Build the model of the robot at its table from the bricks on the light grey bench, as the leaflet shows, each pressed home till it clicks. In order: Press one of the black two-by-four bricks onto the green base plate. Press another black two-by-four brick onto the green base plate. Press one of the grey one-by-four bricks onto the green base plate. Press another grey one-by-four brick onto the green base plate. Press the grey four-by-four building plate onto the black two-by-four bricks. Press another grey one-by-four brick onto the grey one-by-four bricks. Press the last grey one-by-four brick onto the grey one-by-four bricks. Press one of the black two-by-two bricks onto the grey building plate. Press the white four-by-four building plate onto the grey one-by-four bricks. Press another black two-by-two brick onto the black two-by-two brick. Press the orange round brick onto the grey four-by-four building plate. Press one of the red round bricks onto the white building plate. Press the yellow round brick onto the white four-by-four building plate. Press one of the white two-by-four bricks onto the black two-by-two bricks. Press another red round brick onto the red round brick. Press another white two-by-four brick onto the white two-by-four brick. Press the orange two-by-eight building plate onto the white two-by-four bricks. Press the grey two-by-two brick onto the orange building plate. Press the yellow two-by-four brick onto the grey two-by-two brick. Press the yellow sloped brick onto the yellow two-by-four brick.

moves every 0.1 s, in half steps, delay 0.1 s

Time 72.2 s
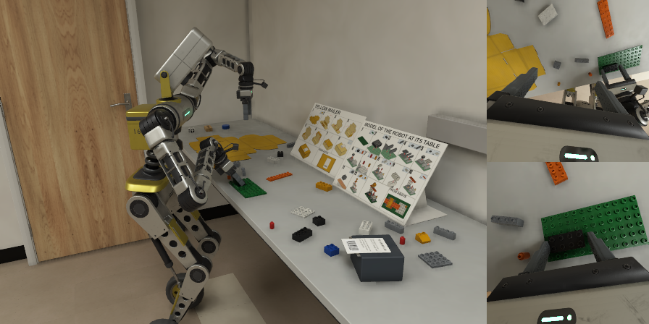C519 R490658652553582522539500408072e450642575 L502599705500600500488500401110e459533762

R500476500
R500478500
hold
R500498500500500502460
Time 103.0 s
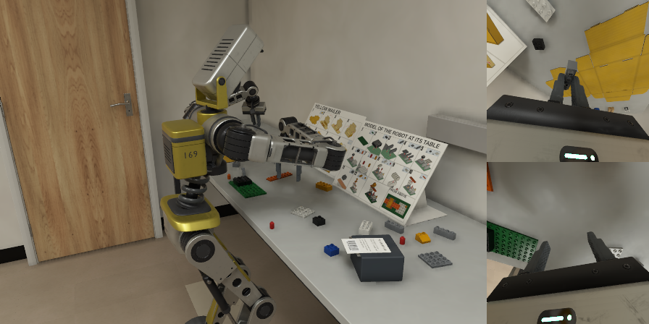C519 R540645617500600500587500450072e565601550 L514620746512591539405500530014e441594710

R524492460500480500500 L492512454500472500500
R532488447500474500500 L491516441500464500500
R537486440500470500500 L489518440500462500500
R539486437500470500500 L487518439500462500500
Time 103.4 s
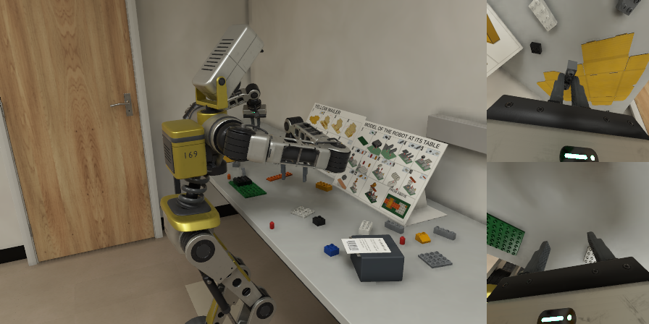C519 R545643609500600500593500464072e567599542 L512623737504591541400500510014e441595710

R540486435500468500500 L488516437497462501500e516506501
R540486435500468500500 L490516438497462501500e518498502
R539486437498468499500 L489516440500464500500e519486503
R536488442498472499500 L488518437500464500500e518474505
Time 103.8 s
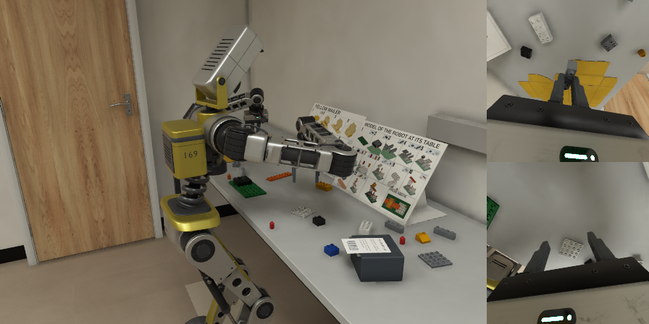C519 R554640595500600501599500487072e567597526 L510626723493591540402500482014e445596710

R530490450500476500500 L488518437498462499500e518470505
R517492470500486500500 L488518437497462501500e520466506
R505498489 L488518437497462501500e527468503
L489518440498460499500e528476501
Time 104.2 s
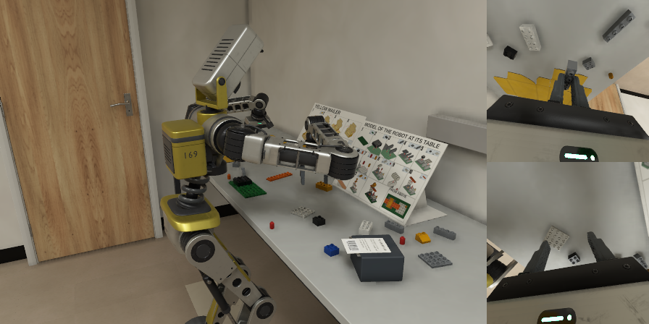C519 R559638586500600501600500502072e566594515 L508630709482591537410500456014e449590711

L488518437498462499500e529482500
L488518437498462499500e530492498
L488516437499462502500e533498498
L491518437499462502500e535496497
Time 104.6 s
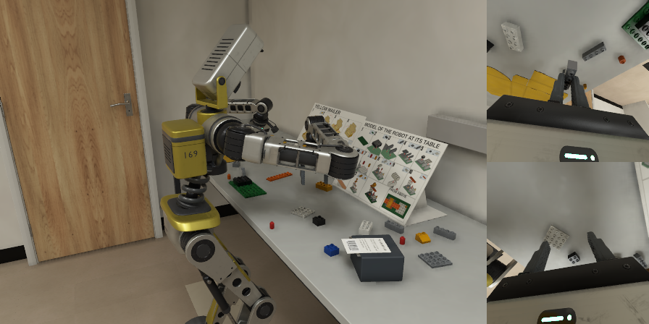C519 R559638586500600501600500501072e566594515 L506634696473591530427500432014e455586711

L492518435498462499500e534490496
L490516436498462499500e528484497
Re500500500 L490516436500462500500e529482495
L491516437500462500500e532488495
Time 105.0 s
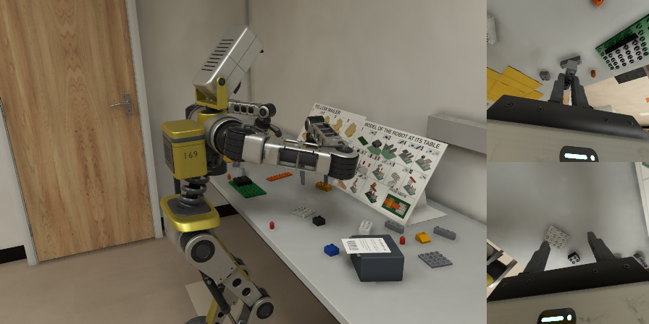C519 R559638586500600500600500501072e566594515 L504637682465591521449500414014e462584711

L491516437498462499500e528498494
L491516437498462499500e526504493
L492518435499462502500
L492518435499462502500
